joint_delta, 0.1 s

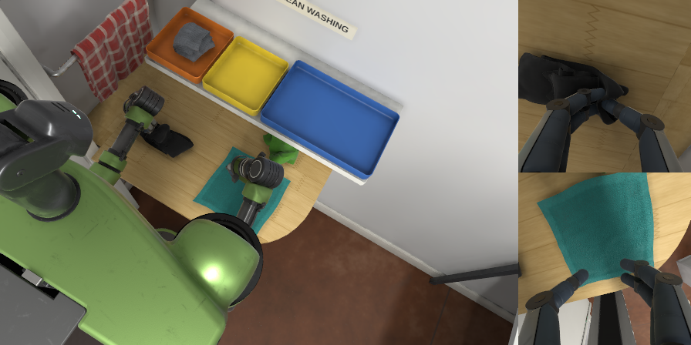R joints -6 -8 126 39 -101 121, 400 -119 148, 0 0 -100, -21 -98 0, 45, tips 0 -32 146, 12 30 147, -12 30 147. L joints 4 -4 107 -38 -100 -94, 431 303 53, 3 -5 -100, -11 99 -5, 0, tips 0 4 140, 12 -8 144, -12 -9 145. Torso joints 678. Base. Camera 15 -260 1284, 37 9 -93, 50 -86 11

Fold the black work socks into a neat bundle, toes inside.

Rt500500500i500500500m500500500 L469493538477475512500t500481489i500518491m500519491 B500500500
